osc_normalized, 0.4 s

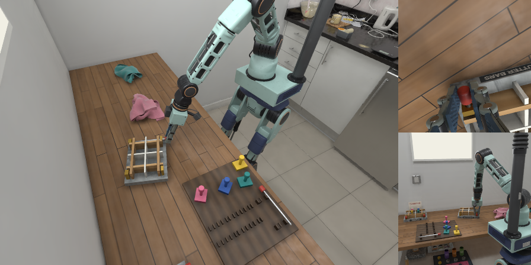R 571 -24 60, 29 -16 -94, 48 88 0, 18. Camera 855 566 765, -42 -55 -72, -80 60 2

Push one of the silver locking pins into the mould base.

[0.062, -0.031, 0.000, 0.000, 0.000, 0.000, 1.00]
